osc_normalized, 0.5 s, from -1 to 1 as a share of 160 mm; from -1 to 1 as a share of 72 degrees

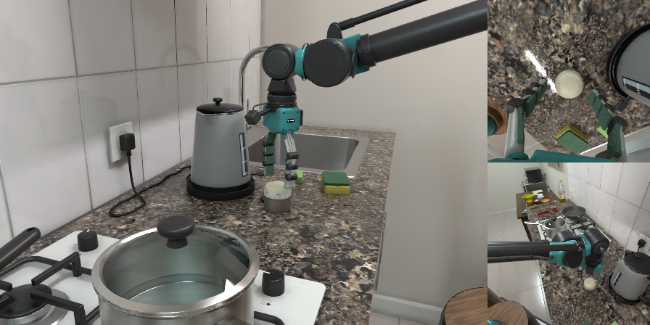R 627 367 80, 0 0 -100, 100 0 0, 86. Camera -141 791 378, 88 -38 -29, -40 -92 1

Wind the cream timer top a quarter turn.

[0.000, 0.000, -0.104, 0.000, 0.000, 0.000, 0.21]
